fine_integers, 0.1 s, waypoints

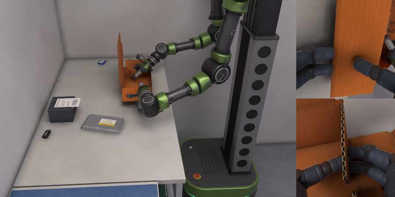R 543 -136 15, 80 -10 -60, -12 -99 0, 0, tips 0 -6 127, 12 9 131, -12 9 130. L 492 157 46, 21 -74 -64, 0 -65 76, 26, tips 0 19 127, 12 -23 130, -12 -24 128. Base. Camera 475 1486 892, -2 -84 -54, -100 3 -2
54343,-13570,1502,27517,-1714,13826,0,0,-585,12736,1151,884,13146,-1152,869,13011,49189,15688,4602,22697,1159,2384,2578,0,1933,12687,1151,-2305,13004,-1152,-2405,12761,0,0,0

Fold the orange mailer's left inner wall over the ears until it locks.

54259,-13308,1122,27454,-1679,14077,0,0,623,11963,1152,-830,11813,-1151,-340,12363,49018,12106,7027,23077,-438,4132,2466,0,2100,12783,1152,-2131,12920,-1151,-2247,12931,14,-1,0
